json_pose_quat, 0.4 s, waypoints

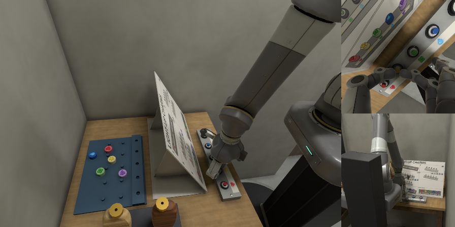R 375 43 856, -3 -2 -100, -65 -76 4, 7, tips 0 -17 158, 30 94 176, 0 13 160, -30 99 175. Base. Camera 559 452 1451, 2 -77 -64, -100 -6 4
{"arm": {"position": [0.375, 0.043, 0.856], "rotation": [0.016, 0.939, -0.344, -0.011], "gripper": 0.007, "thumb": [0.000, -0.017, 0.158], "index": [0.030, 0.094, 0.176], "middle": [0.000, 0.013, 0.160], "ring": [-0.030, 0.099, 0.175]}, "base": [0.000, 0.000, 0.000]}

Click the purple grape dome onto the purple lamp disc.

{"arm": {"position": [0.375, 0.044, 0.856], "gripper": 0.013, "thumb": [0.000, -0.019, 0.158], "index": [0.030, 0.114, 0.165], "middle": [0.000, 0.016, 0.160], "ring": [-0.030, 0.114, 0.166]}}
